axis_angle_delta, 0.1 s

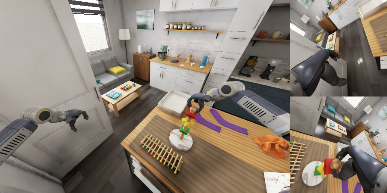R 570 -312 1273, -1 0 -100, 89 45 -1, 43, tips 14 17 124, 24 75 125, 6 76 125, -10 41 60, -22 40 55. L 496 400 1212, 2 3 -100, -98 20 -1, 74, tips 15 -2 124, 24 -91 125, 7 -91 126, -10 -40 66, -21 -39 60. Base. Head 0 37. Camera 121 0 1711, 79 0 -61, 0 -100 0

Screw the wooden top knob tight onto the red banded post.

right position: 0.0 0.0 -0.1; rotation: 0.00 -0.01 1.00 21.6; gripper: 4.3; thumb: 0.1 0.0 0.0; index: 0.0 0.0 0.0; middle: 0.0 0.0 0.0; ring: 0.0 -0.2 0.3; little: 0.0 0.0 0.2
left gripper: 7.4; thumb: 0.0 0.0 0.0; index: 0.0 0.0 0.0; middle: 0.0 0.0 0.0; ring: 0.0 0.0 0.0; little: 0.0 0.0 0.0
base: 0.0 0.0 0.0
